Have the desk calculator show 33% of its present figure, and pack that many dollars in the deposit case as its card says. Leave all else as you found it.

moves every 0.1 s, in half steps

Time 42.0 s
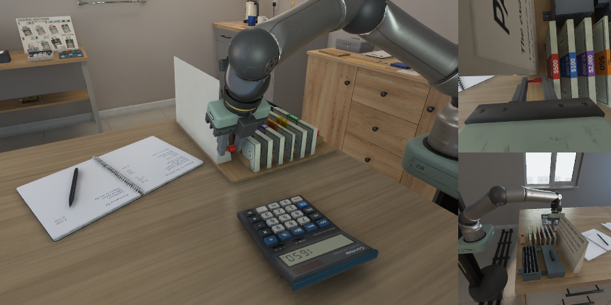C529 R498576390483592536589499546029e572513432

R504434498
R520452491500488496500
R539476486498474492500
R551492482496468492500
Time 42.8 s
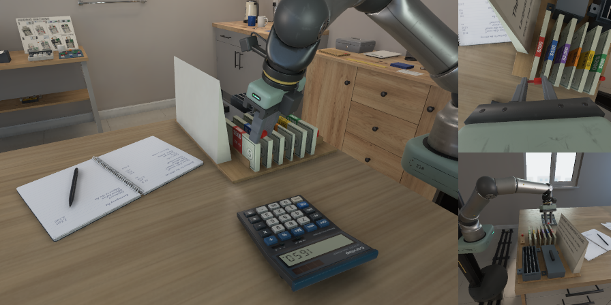C529 R516567383481594527567493574029e580502440

R559510477496466490500
R559512477496466490500
R559512481496468490500
R559514479496468490500
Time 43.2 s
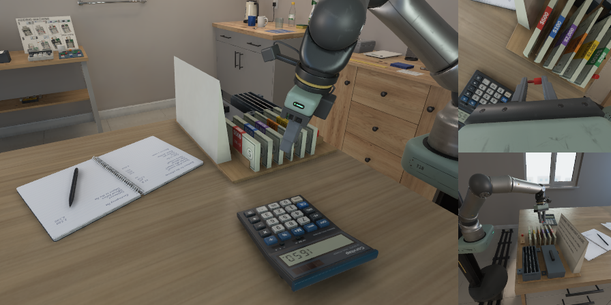C529 R529570378481596519544491589029e583500445

R559514479496466490500
R559514479497466488500
R559514479497466488500
R559514479496466490500
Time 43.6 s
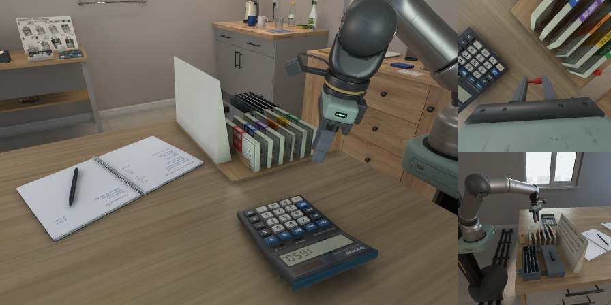C529 R542573373485598512519491598029e583500449

R559514479496468490500e493514514
R559516479496468490500
R559518479496466490500
R561516479496466490500
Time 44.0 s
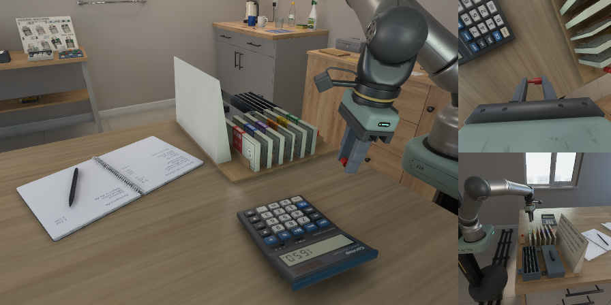C529 R555576368490599507492493599029e582503451

R559518481496468490500
R559518481496466490500
R557518481496466490500e480526499
R553522482496470490500
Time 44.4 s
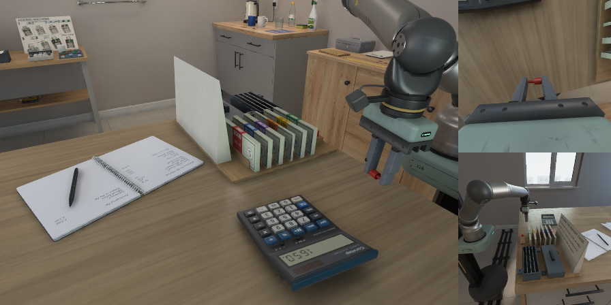C529 R569580364496600502467497594029e579507452

R545528484496474492500
R527532489498484494500
R508534498500494498500
R502522502
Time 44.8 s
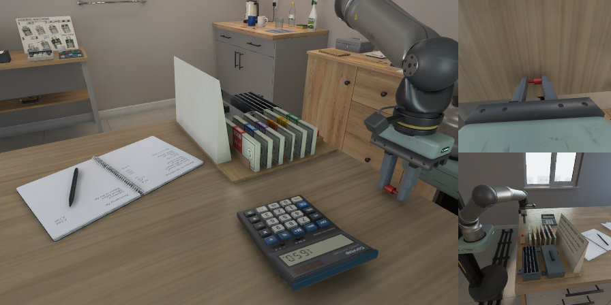C529 R575587362500600501454499589029e576511450

R502506500500500500510
hold
hold
hold
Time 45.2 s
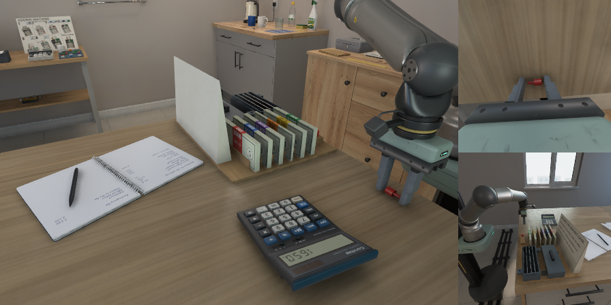C529 R575588362500600501454499589039e576511450

hold
hold
hold
R498486500
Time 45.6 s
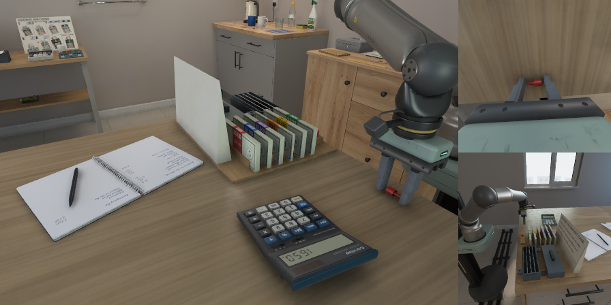C529 R575588362500600501454499589039e576511450

R500472500500502498500
R502476500496512492500e502502510
R502488500495522488500e497512514
R502492500495526484500
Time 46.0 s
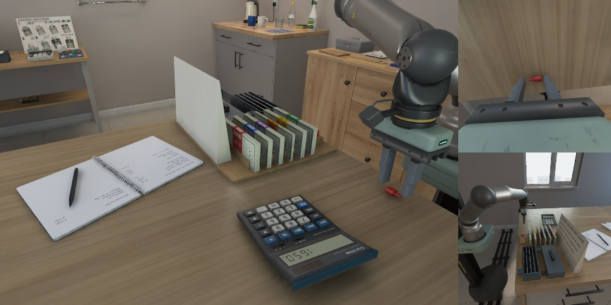C529 R575583362505600498463504593039e577511452

R504492498495528482500
R502494500495530482500
R502494502493530482486
R502494502493530482500
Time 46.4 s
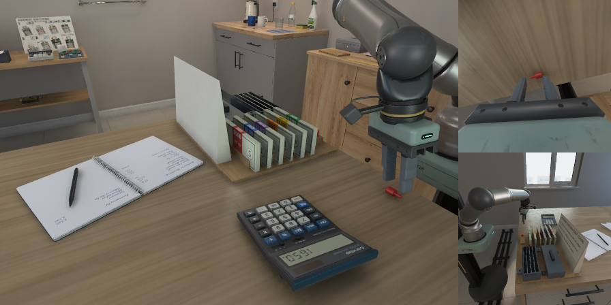C529 R576582362518598491485512598025e577513456

R502496502495530482500e497518522
R502496502495530482500
R502496502493530482500
R500496504493530482500
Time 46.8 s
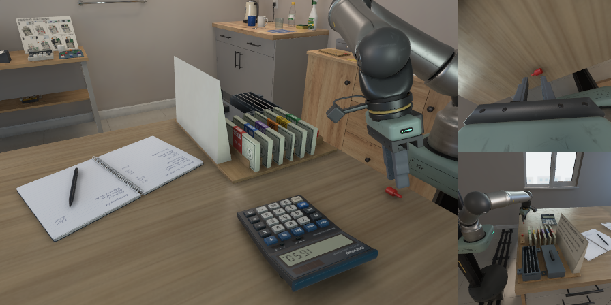C529 R576581362528594481510517598025e577516462

R500498502493530482500
R500498502493530482500
R500498502493528482500
R498498502495528482500e505518530
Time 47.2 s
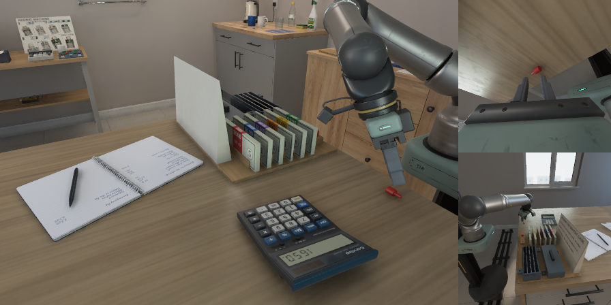C529 R576580363535588469535519592025e578518468

R498498502495530482500
R500498502493530482500
R500500504493530482500
R498502502493530482500
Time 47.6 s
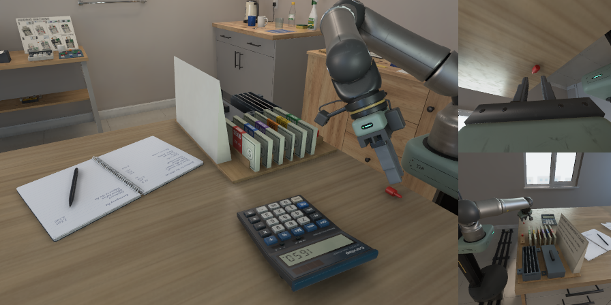C529 R576580363539581456557516580025e580521475

R498500502493530482500
R498502502495528482500e509518528
R498502500495528482500
R496502498493530482500
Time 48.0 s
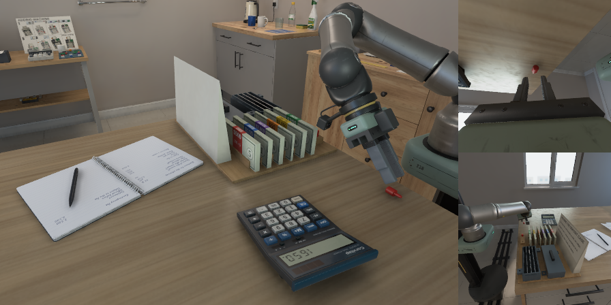C529 R575580363538574444576510565025e583524481

R498502500493530482500
R496504500493530482500
R498504498495528482500
R500504498496518490500
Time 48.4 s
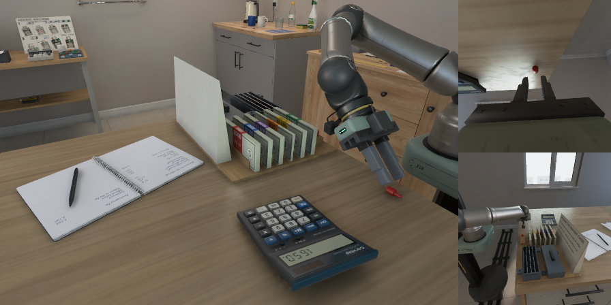C529 R575581363534565432589501546025e586526486

hold
R500502500500500500500
hold
hold
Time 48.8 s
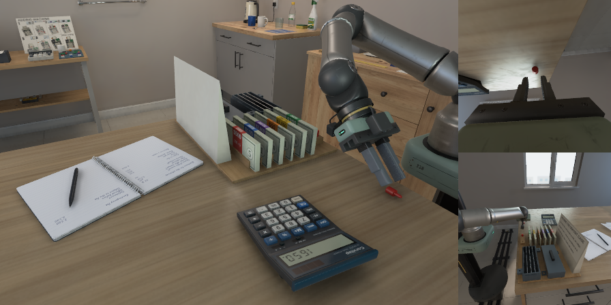C529 R575582363533565431590500543025e587526487

hold
hold
R502502502500496500500
R504504502498494500500
R504510502
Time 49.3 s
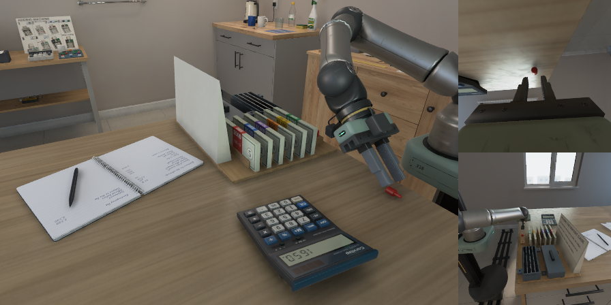C529 R575582363535564432589500545025e586527487

R502514502
R500516500e496512502
R500516500
R500514500
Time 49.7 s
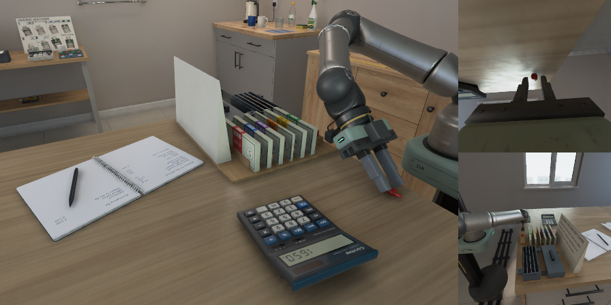C529 R575586364535564432589500546025e585529487

R500510500e500492496
R500506500
hold
hold
R500500500500500500475
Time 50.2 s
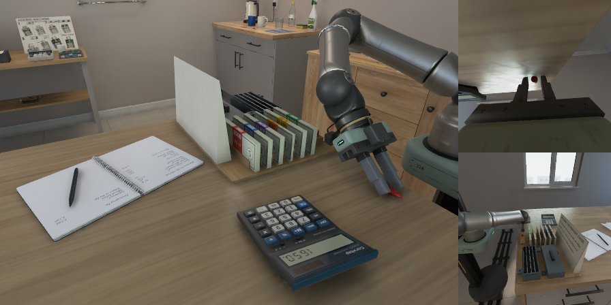C529 R576587363535564432589500546025e585529486

hold
hold
hold
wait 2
R498480502506500502500
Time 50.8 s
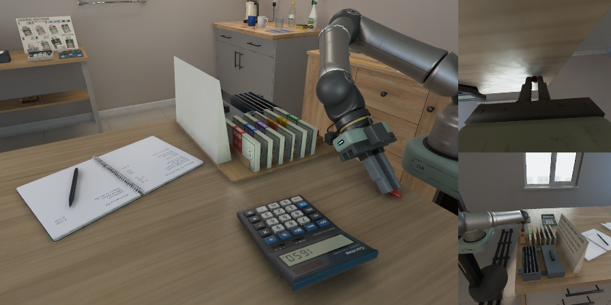C529 R576587364535564432589500546012e585529486

R496462506512500507500
R493458516522500511500
R487460529529500515500
R482466541533500516500e541416474
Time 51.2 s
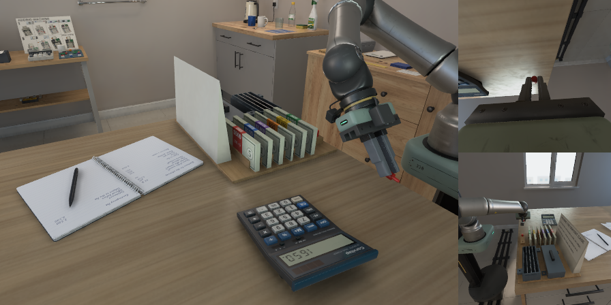C529 R574578367529576442589500546012e591512482

R478474547533500516500e539430474
R474482551533498517500e539436474
R476486555533498517500
R473488557533500517500
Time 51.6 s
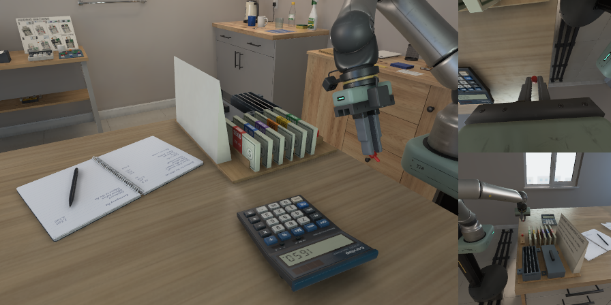C529 R569574377520590461589500546012e600498477

R473492557533500517500
R473494557533500517500e533456469
R471496559533500517500
R471498559533500516500
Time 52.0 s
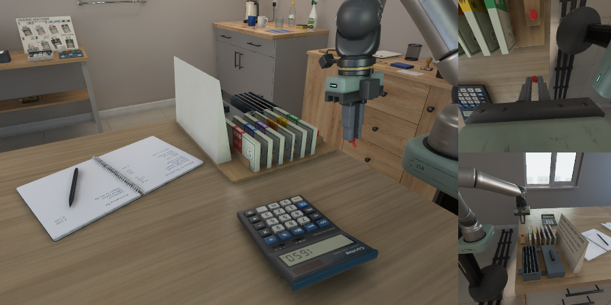C529 R562572392506599488589500546012e608488470

R473498559533500516500
R471498559533500517500e526470465
R471500559533500517500e521474467
R471500559533500517500e520476465
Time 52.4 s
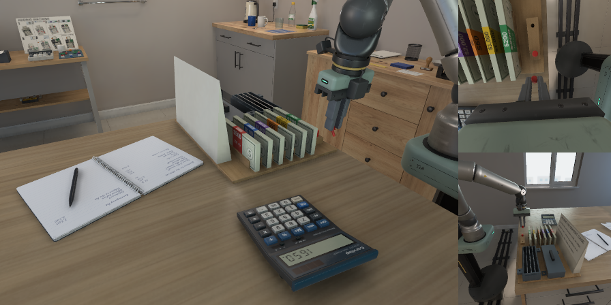C529 R556572405494599513589500546012e614481462

R473500559533500517500
R473504559533500517500
R473506557533500517500
R474506555531500517500
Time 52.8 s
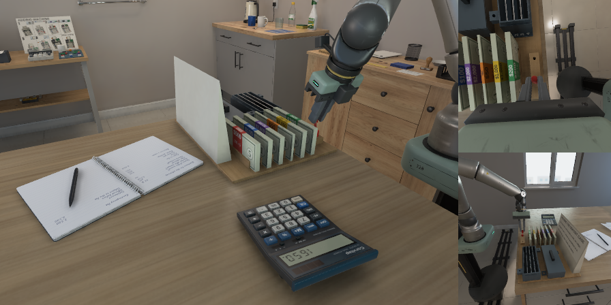C529 R550572418481591537589500546012e616477454

R476510553531498517500
R478516545529498515500
R485518531523500513500
R493512518514500507500
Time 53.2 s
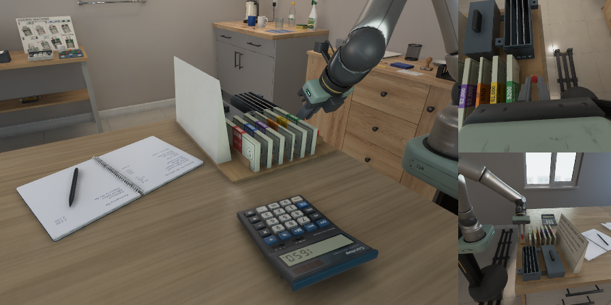C529 R545576428471578555589500546012e612478450

R498506506
hold
hold
hold
hold
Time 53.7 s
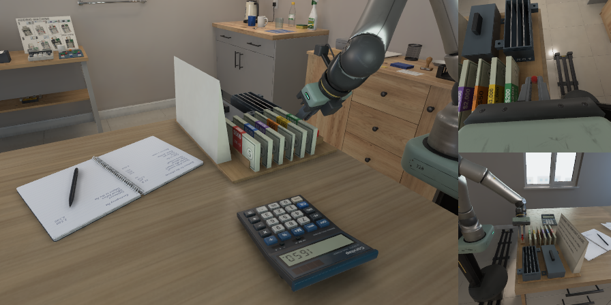C529 R545576428471577557589500546012e611478450

hold
R502504500
R502508502
R502510502
R500510500
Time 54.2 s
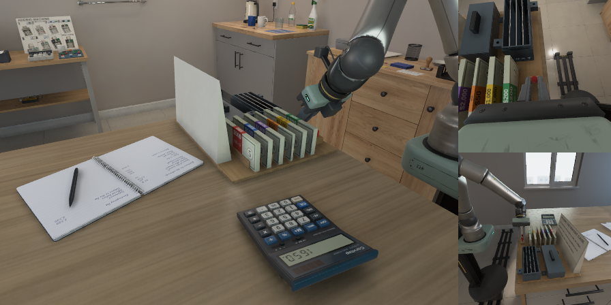C529 R545578429471577557589500546012e611479450

R500512500
R500512500
R500510500
R500508500
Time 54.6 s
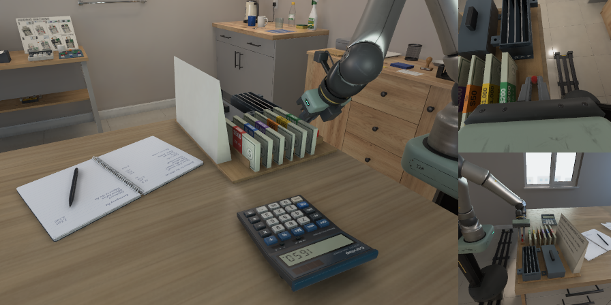C529 R545580429471577557589500546012e609480450

R500506500
hold
hold
hold
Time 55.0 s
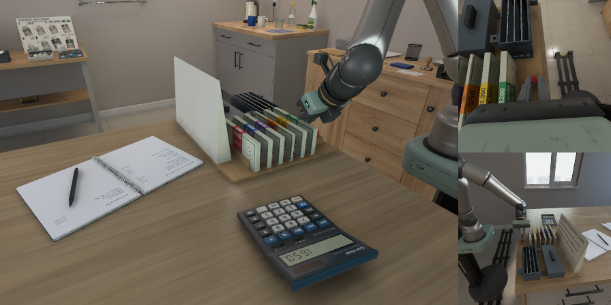C529 R545581429471577557589500546012e608480450

R500500500500500500514
hold
hold
hold
R500488500
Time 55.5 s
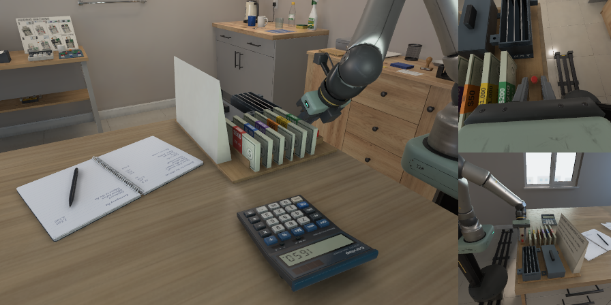C529 R545581429471577557589500546026e608480450

R500470500
R500458498496500498493
R498458494486500493500
R494462490478502489500
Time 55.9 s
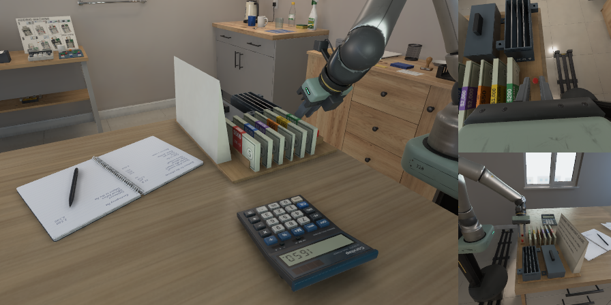C529 R545573428472580553589500546019e615477451

R487466485475502487500
R479474479471500487500
R475480475471500485500
R473484473471500485500
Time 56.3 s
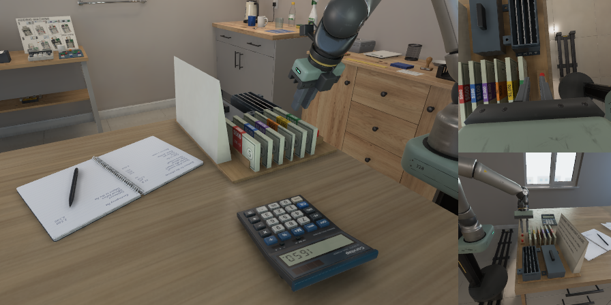C529 R541567424482592535589500546019e615478457

R469490469471500485500
R469494471471500485500
R467500469471500485500
R473506473473500487500
